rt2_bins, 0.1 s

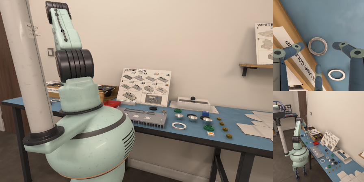R 352 -396 871, -9 -16 -98, 83 53 -16, 77, tips 0 -47 146, 41 23 146, -40 23 147. Base. Camera -412 455 1150, 28 -93 -22, -95 -30 3

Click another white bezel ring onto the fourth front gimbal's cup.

0 128 127 127 138 122 124 116 128 128 128 128 128 128 128 128 128 128 128 128
